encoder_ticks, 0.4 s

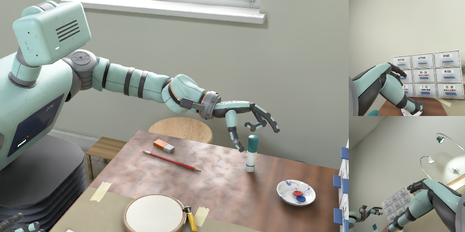R joints -33 62 46 135 39 33 94, 449 -341 126, 43 90 9, 81 -43 41, 81, tips 13 -10 103, 18 89 104, 3 90 105. L joints 100 39 -43 97 35 -89 129, 768 9 153, 66 -48 -58, -75 -47 -46, 48, tips 13 2 103, 12 -81 104, 5 -36 62. Torso joints 12. Camera 829 -667 571, -30 82 -49, 94 35 0
1671,2755,2568,3589,2487,2418,3112,81,13,-10,103,18,89,104,3,90,105,3186,2486,1560,3151,2444,1033,3513,48,13,2,103,12,-81,104,5,-36,62,12

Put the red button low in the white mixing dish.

done
